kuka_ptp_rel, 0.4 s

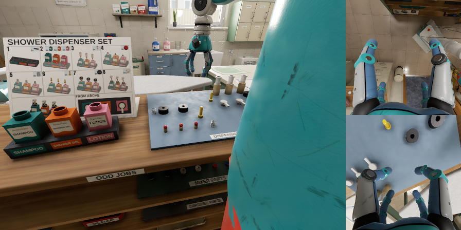R joints 46 107 -67 96 105 -67 34, 335 -608 145, 0 0 -100, 83 -55 0, 65, tips 0 -39 123, 39 0 123, 0 39 123, -39 0 123. L joints 80 67 -51 103 -78 108 -34, 436 285 323, 0 0 -100, 0 -100 0, 126, tips 0 73 123, 73 0 123, 0 -73 123, -73 0 123. Torso joints 542. Base. Head -58 31. Camera 123 -76 279, 45 -73 -52, -85 -53 0

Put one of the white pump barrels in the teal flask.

R: PTP_REL {A1 -5.35, A2 1.55, A3 -3.14, A4 -16.29, A5 9.80, A6 1.25, A7 -23.18}
R: GRIP(65.9)
